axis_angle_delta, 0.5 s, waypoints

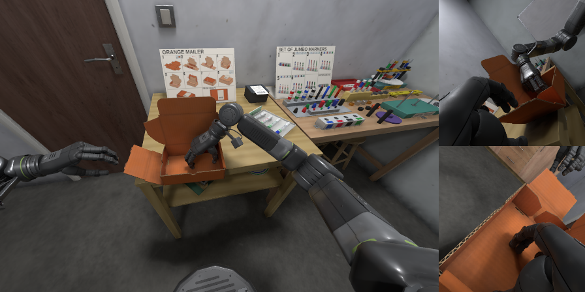R 510 -44 817, 1 0 -100, -10 100 0, 69, tips 18 4 125, 22 90 125, 6 86 124, -10 41 64, -21 39 59. L 492 250 889, 15 -68 -72, -15 70 -70, 44, tips 15 -17 125, 24 -76 125, 6 -76 126, -10 -40 66, -21 -40 59. Base. Head -12 36. Camera 154 -17 1269, 68 -17 -71, -21 -98 3

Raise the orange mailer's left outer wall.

right position: -0.2 -0.3 -2.1; rotation: -0.88 0.28 0.38 1.6; gripper: 7.0; thumb: -0.3 0.1 0.0; index: 0.1 0.0 0.1; middle: 0.0 0.4 0.1; ring: 0.0 0.0 -0.1; little: 0.0 0.0 0.0
left position: -0.1 -6.8 -1.0; rotation: 0.30 0.08 -0.95 7.6; gripper: 4.4; thumb: 0.0 -0.1 0.0; index: 0.0 0.0 0.0; middle: 0.0 0.0 0.0; ring: 0.0 0.0 0.0; little: 0.0 0.0 -0.1
base: 0.0 0.0 0.0
head: 0.1 0.0
